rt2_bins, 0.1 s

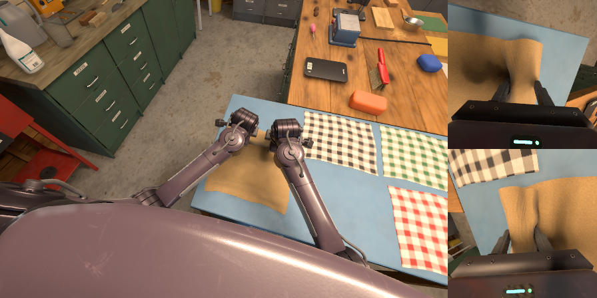R 560 -68 912, 44 -1 -90, -90 2 -44, 50. L 561 51 912, 44 0 -90, 90 -2 44, 51. Base. Camera 121 18 1518, 50 14 -86, 27 -96 0

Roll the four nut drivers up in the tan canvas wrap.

0 128 128 128 128 128 128 148 128 128 128 128 128 128 141 128 128 128
